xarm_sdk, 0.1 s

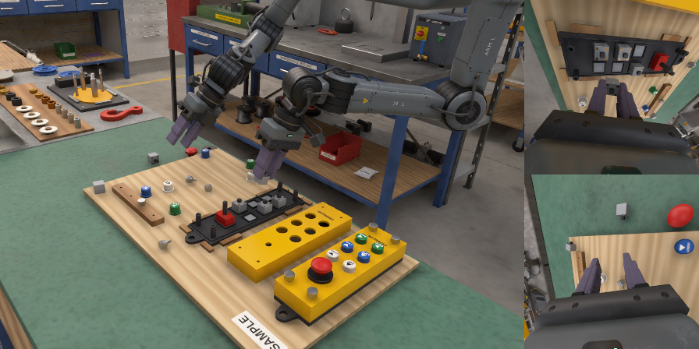R 527 -210 100, 52 -22 -82, -84 -25 -47, 41. L 439 36 96, 29 -15 -94, 96 4 29, 23. Base. Camera 986 750 565, -53 -71 -47, -81 58 5
right.set_servo_cartesian([527.1, -209.8, 99.5, -150.2, -18.4, -83.5])
right.set_gripper_position(369)
left.set_servo_cartesian([439.4, 35.6, 95.9, 162.9, 9.1, 89.8])
left.set_gripper_position(206)
base.move(0.0, 0.0, 0.0)

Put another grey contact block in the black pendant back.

right.set_servo_cartesian([537.8, -246.1, 88.7, -156.7, -19.5, -85.3])
left.set_servo_cartesian([433.6, 37.7, 87.7, 173.2, 4.3, 93.9])
left.set_gripper_position(0)
base.move(-0.1, 0.1, 0.0)
